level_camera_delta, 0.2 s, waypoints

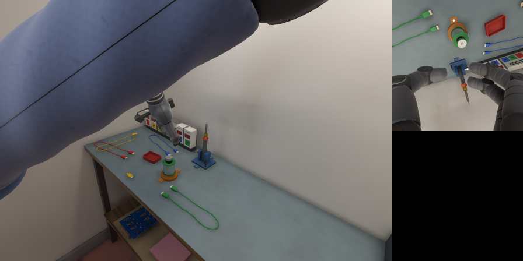R -77 359 665, 23 91 33, -47 -19 86, 37, tips 0 -30 159, 15 29 160, -15 29 160. Base. Camera 1354, 2 45 89, 100 -4 0

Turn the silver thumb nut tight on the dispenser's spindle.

R499499501500500500499t500500499i500500500m500500500 B500500500
